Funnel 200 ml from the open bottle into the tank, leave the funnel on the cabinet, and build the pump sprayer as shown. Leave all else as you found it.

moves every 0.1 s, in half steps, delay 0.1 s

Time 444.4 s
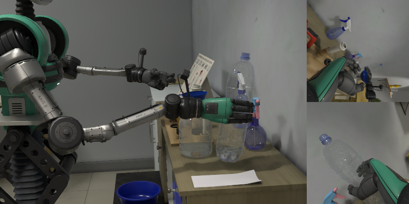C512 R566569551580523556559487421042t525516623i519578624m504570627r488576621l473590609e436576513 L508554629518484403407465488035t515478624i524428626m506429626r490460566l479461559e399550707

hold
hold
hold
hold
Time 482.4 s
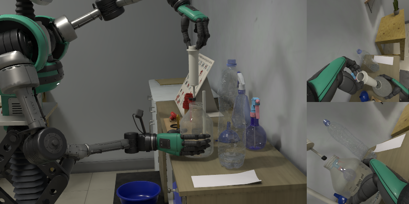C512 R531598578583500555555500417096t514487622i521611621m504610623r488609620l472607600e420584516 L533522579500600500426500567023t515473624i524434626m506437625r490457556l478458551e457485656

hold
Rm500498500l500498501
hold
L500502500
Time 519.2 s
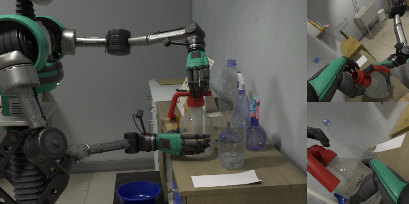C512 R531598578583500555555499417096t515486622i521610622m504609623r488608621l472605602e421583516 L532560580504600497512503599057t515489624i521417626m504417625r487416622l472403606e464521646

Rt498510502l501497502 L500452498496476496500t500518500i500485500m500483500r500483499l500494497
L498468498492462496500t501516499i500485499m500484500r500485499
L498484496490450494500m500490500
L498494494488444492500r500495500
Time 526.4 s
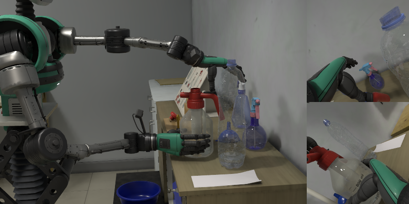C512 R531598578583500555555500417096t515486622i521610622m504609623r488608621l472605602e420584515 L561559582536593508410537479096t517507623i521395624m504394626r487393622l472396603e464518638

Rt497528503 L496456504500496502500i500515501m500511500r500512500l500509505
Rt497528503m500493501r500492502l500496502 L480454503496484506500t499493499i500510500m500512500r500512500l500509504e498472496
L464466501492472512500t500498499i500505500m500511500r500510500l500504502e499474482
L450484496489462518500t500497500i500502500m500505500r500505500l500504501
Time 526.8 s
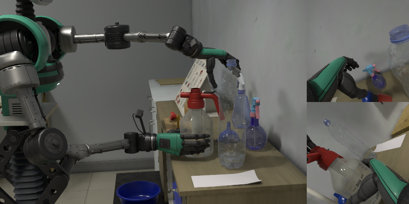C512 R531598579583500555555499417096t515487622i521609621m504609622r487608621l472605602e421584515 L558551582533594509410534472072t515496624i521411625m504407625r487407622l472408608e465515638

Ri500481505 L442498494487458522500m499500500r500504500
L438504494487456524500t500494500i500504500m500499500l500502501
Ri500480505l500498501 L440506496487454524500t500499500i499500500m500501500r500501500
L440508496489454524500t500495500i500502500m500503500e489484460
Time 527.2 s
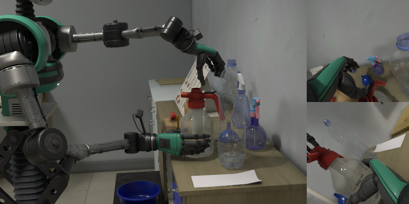C512 R531598579583500555555499417096t515488622i521610621m504610622r487609621l472605602e421584516 L547550581520598507418520447067t515494624i521413625m504410625r487412622l472410609e464513632

L442508494489456524500t500502500i500499500e487480466
L450504496489464520500e493482474
L464504497493472516500i500499500e495490482
Re500500500 L482500499e496492488
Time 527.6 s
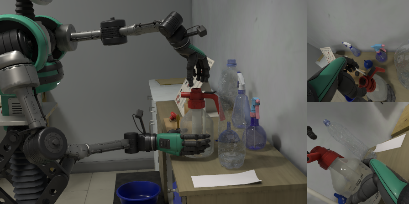C512 R531598578583500555555500417096t515488622i521611621m504610622r487609621l472605601e421583516 L535552579504600502435504424064t515492624i521414625m504412625r487412622l472410609e462510626

Rt496526502i500479505r501491503
L500492500
hold
hold
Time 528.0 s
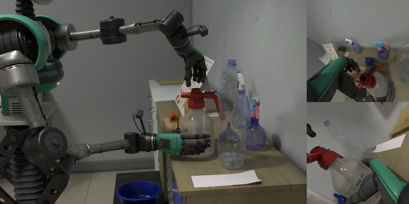C512 R531598578583500555555499417096t514488623i521611621m504610622r487610621l472605601e421583516 L532552579500600501440500420066t515493624i521413625m504412625r487412622l472410609e462509624

hold
hold
L500514500498500500500
L502530498
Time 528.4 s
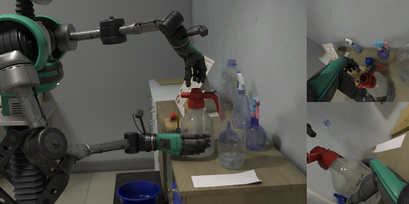C512 R531598578583500555555499417096t514488623i521611621m504610622r487610621l472605601e421583516 L532552579500600501440500420066t515493624i521413625m504412625r487412622l472410609e462509624

L502540496
L502540496
L502538498
L500532500
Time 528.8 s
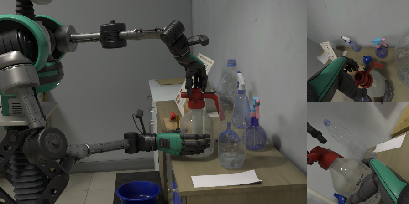C512 R531598578583500555555499417096t514488623i521611621m504610622r487610621l472605601e421583516 L533560578500600500440500420066t515493624i521413625m504412625r487412622l472410609e462513624

L498520500
Rt497525502i500478505r501491502l500496502 L500506500498498500500
L500500500
L500498500500500500500t500497500i500502500m500503500r500503500l500502500
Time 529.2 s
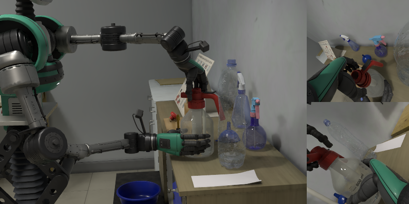C512 R531598578583500555555499417096t514488623i521611621m504610622r488610621l472605601e421583516 L533564578500600499441499420066t515493624i521413625m504412625r487412622l472410609e462516624

Rm500491501r501490503 Lt500495500i500505500m500505500r500505500l500504500
Lt500495500r500505500l500504500
Lt500495500i500505500m500505500r500505500l500505500
Lt500496500i500505500m500505500r500505500l500505500
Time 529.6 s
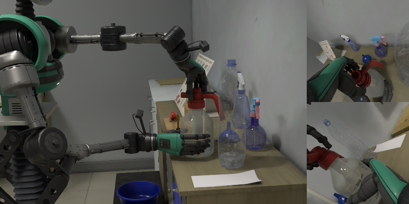C512 R531598578583500555555499417096t514488622i521611621m504610622r488610621l472605601e421583516 L533564578500600500440500420058t515489624i521417625m504417625r487416622l472414609e462516623

Lt500496500i500505500m500505500r500505500l500505500
Lt500496500i500505500m500505500r500505500l500504500
Lt500496500i500505500m500505500r500505500l500505500
Lt500496500i500505500m500505500r500505500l500505500
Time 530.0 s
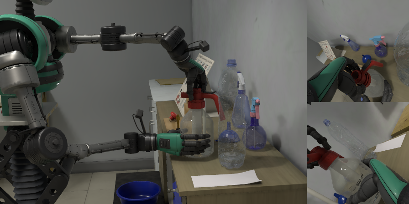C512 R531598578583500555555499417096t514488622i521611621m504610622r488610621l472605601e421583516 L533564578500600500440500420046t515484624i521423626m504423625r488423622l472421609e462515623

Lt500496500i500505500m500505500r500505500l500505500
Lt500496500i500506500m500505500r500505500l500505500
L498500500t500496500i500501500m501500500r500505500l500505500
Rt498525502r500491502 Lt500499500i500502500m500501500r500505500l500505500
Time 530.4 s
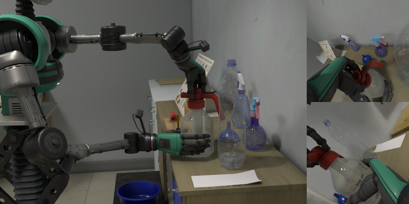C512 R531598578583500555555499417096t515488623i521611621m504610622r488610621l472605601e421583516 L533564579500600500440500420039t515481625i521428626m504427626r488429622l472427609e462515624

Lt501484497i500509498m500505498
Lt502470491i499518495m500511497
Lt504460484i499524492m501514495
hold
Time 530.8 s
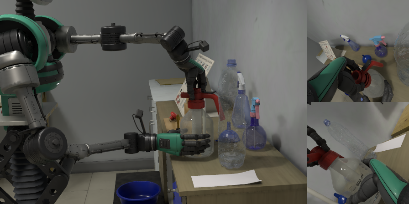C512 R531598578583500555555499417096t515488623i521611621m504610622r488610620l472605601e421583515 L533564579500600500440500420036t515478624i521428625m504426626r488433622l472431609e462515624

Lt504461484i499525492m501517494r500502500l500502500
hold
Li499526492
hold
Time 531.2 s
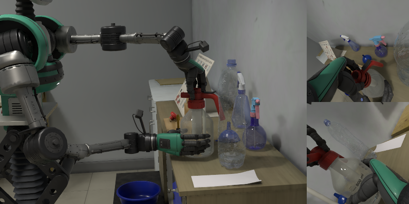C512 R531598578583500555555499417096t515488623i521611621m504610622r487610620l472605601e421583515 L533564578500600500440500420035t515476624i521428626m504425626r488435622l472433609e462516624

L500500500498502500500
L498500500498514500500
L498500500498526500500
L498500500500538502500e510494550
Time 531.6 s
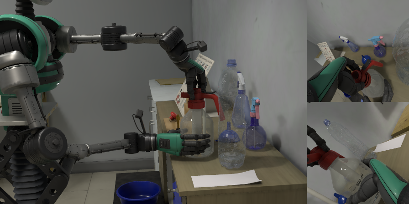C512 R531598578583500555555499417096t515488623i521611621m504610622r487610620l472605601e421583516 L533564578501600500435500424035t516476624i521427626m504425626r488435622l472433609e463516625

L498500500500546502500
L498500500498548500500
L498500500498548500500t499463485
L498500498498548502500
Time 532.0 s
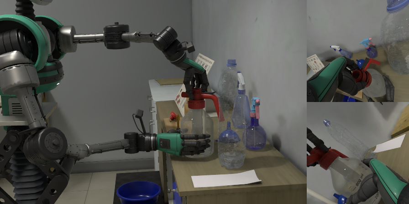C512 R531598578584500555555499416096t515488623i521611621m504610622r487610620l472605601e421583516 L533564579501600500415501447034t522476624i520427626m503427626r488435622l472433609e464515636

Rt497525502i499477505l501496503 L498500498498550502500t493463485i500527491m502516495
L496500498498550500500e500498552
L496500498498550500500t490464485
Rl501492504 L496500500498550502500t489464485
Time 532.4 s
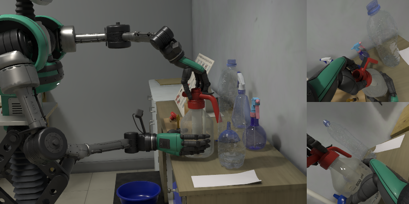C512 R531598578584500554554499416096t515488623i521611621m504610622r487610620l472606601e420583516 L533564578501600500402501478033t525475624i520427626m503427626r488435622l472433609e465515646

L498502500498552502500t487464485
L498502500498552502500t484464485
Rt496525502r501491502l501495503 L496500500498552502500t481464484
L496500502498552502500e495506536
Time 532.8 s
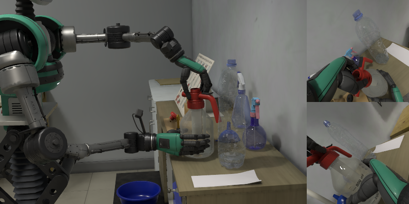C512 R531598578585500553553499415096t515488623i521611621m504610622r487610620l472604602e420583516 L533564579500600501401500511031t531473623i518427625m502428626r488435622l472433609e464516654

L498500502498554502500i503528491m504516494
L498500504498556502500i503526492
L498500504498556502500
Rm500491502r500492502l500498501 L498502504498556504500
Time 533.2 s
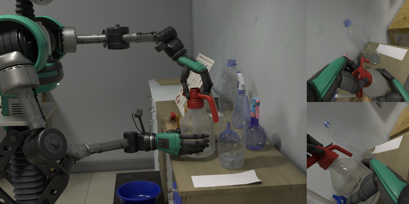C512 R531598578585500552552499415096t514490623i521608622m504609622r488608620l473602604e420584517 L533563579502600501410501543030t533473623i518428625m504428625r488435622l472433609e463517660

L498502502500554504500
L498504502500550504500
Rt499523502i500479505l499505497 L498504500500542506500
Rt501529502i500472506m500481503r499495501l499497501 L496508502500526508500i504527492m501517495
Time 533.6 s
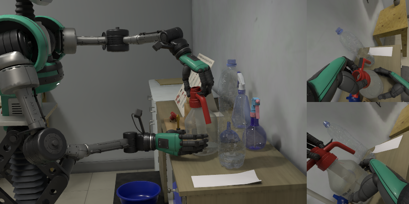C512 R530598578585500553553500415088t512499624i520601624m504603624r488602622l473599605e420584517 L534563580503600500428502569033t523475624i518428625m505425625r488435622l472433609e462520662

Rt503528498i501476501m500483501l499498501 Lt490462484i502523493r501507498
Rt504527495i500477497m500478499r499499500 L496506504502504506500t498463485i501519494m498518495r501510497
Rt504515496i500486496m500485499l499498501 Lt504463486i500516494
Rt503507498i500492498m500489500 Lt510463487i500514495r501512496
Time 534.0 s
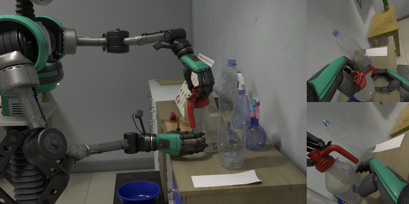C512 R531598578584500555555500416041t513525624i521576627m504585625r487599622l473596607e420584516 L533563580501600499434501575032t501477622i521434625m507425626r487427623l472433609e462521662

Rt502503500i500495499m500492500 L500504502t513463487
Ri500496500m500496500 Lt514463487r500511497
Rt500487504i501511500m499511500r500507497l499507497 Lt515462486r500510497
Rt501457500i500533497m499532497r500514494l499518489 Lt516462486
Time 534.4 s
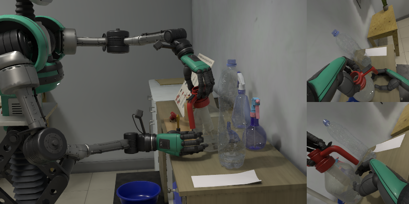C512 R531598578583500555555500417024t514532622i520569625m504572624r487600622l472594608e420584515 L533563580500600500435501576032t502477622i522434625m507425626r487428622l472433609e462521662

Rt503438489i500553488m500550489r500525487l498526481
Rt500449485m500539489l499520484 Lt516461486i499515495m498518494
Rt499472485i500526488
Rt499491493i500511493m500510494r500506496 Lt515461485r501507498
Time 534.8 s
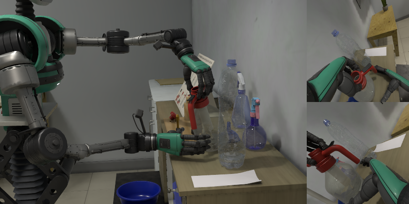C512 R531598579583500555555500417096t516472614i521620615m504621615r487624610l471616593e421584516 L533563580500600499435501576033t508477623i522433625m507425626r486429621l472433609e462521662

Rt500497496l499504496
Rt500499499
R494500502l499504496 Lt511461484i498518494
R488500504l499503496
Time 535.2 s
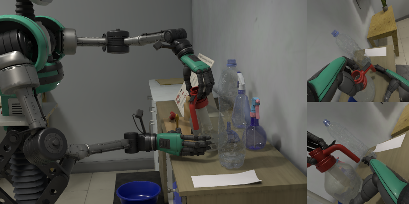C512 R531598578583500555555500417096t515467609i521627610m504627611r487628608l471620589e421584516 L533563579500600499435501576034t512477624i523431625m506425626r487431621l472433609e462522662

R486500504
R486500504
hold
L500502504502496502500t511461484i499519494m498519494r501505499e500492500
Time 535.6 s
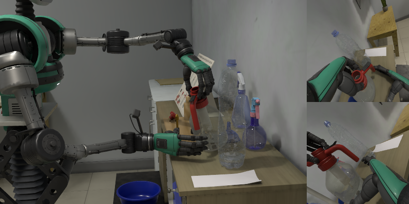C512 R529598579583500555555500417096t515467609i521627610m504627611r487628608l471621589e419584515 L533563579500600499435501576034t513477624i522431625m506425626r487431621l472433609e462522662

L500500502498486504500e500490504
R500498502 L500496500494476504500
L498494498490472504500
L496492496490470506500
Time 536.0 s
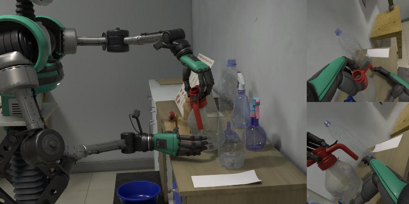C512 R528598579583500555555500417096t515467609i521627610m504627611r487628608l471620589e419584515 L533563579500600496428503569034t519477624i523431625m505427626r487434620l472433609e462521663

L496492496490470506500t504461484i498521493m500517494
L498490496490470504500
L498490496490470504500
L498492496490470504500t501462485i499523493m500514495r500501500
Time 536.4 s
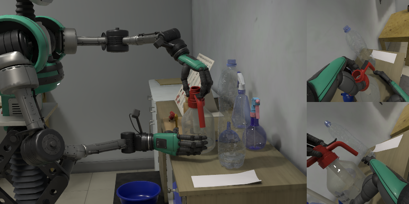C512 R528598579583500555555500417096t515467609i521627610m504627611r487628608l471620589e419584515 L533562578499599487414506552032t521476624i522430626m504430625r488436620l472433609e461521665

L498492498490470502500
L498494498490472502500t500462485m501513495r500501500
L498494500490472504500
L498496500492470506500e500494498
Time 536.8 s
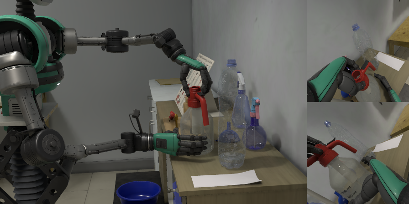C512 R528598579583500555555500417096t515467609i521627610m504627611r487628608l471620589e419584515 L533562577501598480406508532032t519476624i522429626m503429625r488437620l472433609e461521666

L498496500492470504500
L496494500492470504500t501463484r500501500
L496496502492470504500
L498496502492470504500
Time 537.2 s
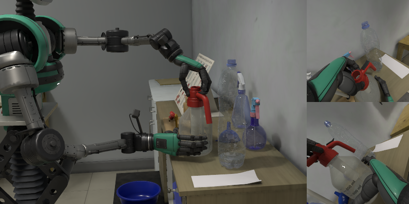C512 R528598579583500555555500417096t515467609i521627610m504627611r487628608l471621589e419584515 L532561577503597474401506510032t517476624i522430626m504428625r488437620l472433609e461521666

L498498504494472506500
L498498504494472506500
L496496504494470506500
L496496504494470506500e504496486
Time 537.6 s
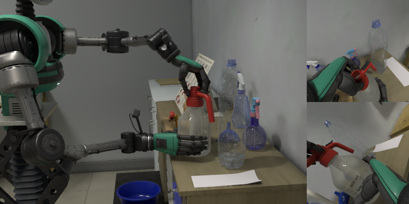C512 R529598579583500555555500417096t515467609i521627610m504627611r487628608l471621589e419584515 L532561578506595470401503489032t515476624i522430626m504428625r487437620l472433609e461521664

Rl499502498 L498496504494470506500
L498496504494470506500
Rl499502497 L498496504496470506500
Rl499502497 L498496502496470506500t506463485m501516494
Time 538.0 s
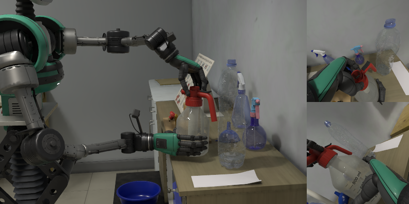C512 R528598579583500555555500417096t515467609i521627610m504627611r487628608l470622587e419584515 L532561578509594468405499470032t515476624i522430626m504428625r487437620l472433609e462521661

Rl499502497 L496496500496472506500
L496496500496474506500e503494484
Rl499503496 L496496500496484504500
Rl499503496 L498496500
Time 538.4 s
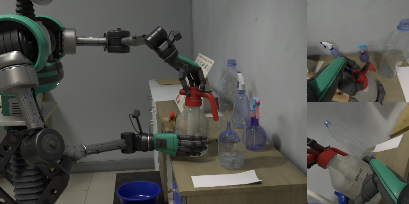C512 R528598579583500555555500417096t515467609i521627610m504627611r487628608l470622587e419584515 L532561579512594468414494450032t514477624i523431626m504428625r487437619l472433609e463521657

Rl499503496
Rt501500500l499503496 Lt508461484i498521492m500515495
hold
Rl500501498
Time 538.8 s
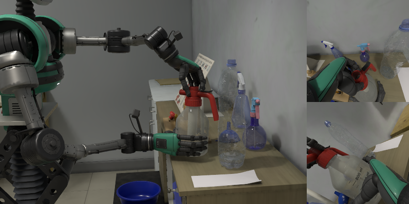C512 R528598579583500555555500417096t515467609i521627610m504627611r487628608l470624584e419584515 L532561579512594468414494449032t514477624i523431626m504428625r487437619l472433609e463521657

hold
hold
Rl500501499 L496496500500500498500
L494498498504500496500
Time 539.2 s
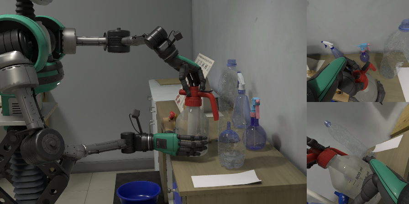C512 R528598579583500555555500417096t516466609i521627610m504627611r487628608l470624585e419584515 L532561579512594468414494449032t515477624i522431626m504428625r487438619l472433609e463521657

Rt499500500l500500499 L494498498506500494500
Rl500499501 L494502498506500494500
L496506500506498496500
Rl501499502 L498508502
